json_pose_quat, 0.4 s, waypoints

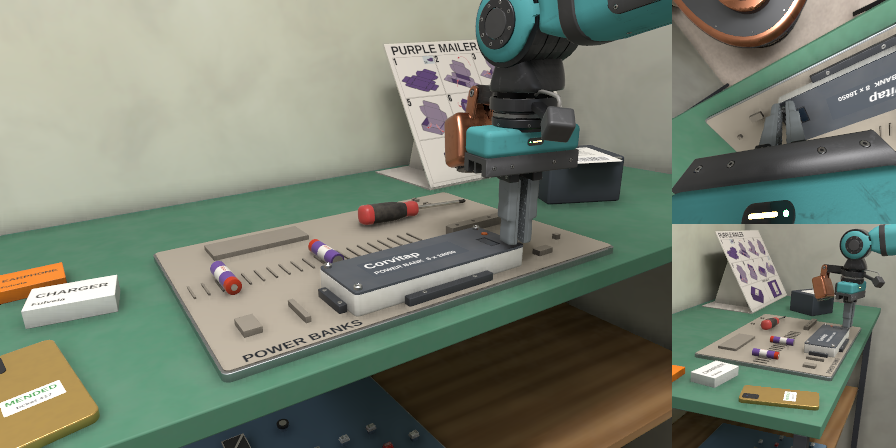R 401 -23 901, 0 0 -100, 27 96 0, 7. Camera 25 431 1106, 82 -47 -32, -51 -86 -5
{"arm": {"position": [0.401, -0.023, 0.901], "rotation": [0.001, -0.138, -0.990, -0.002], "gripper": 0.007}}

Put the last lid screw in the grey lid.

{"arm": {"rotation": [0.001, -0.594, -0.805, 0.002], "gripper": 0.000}}
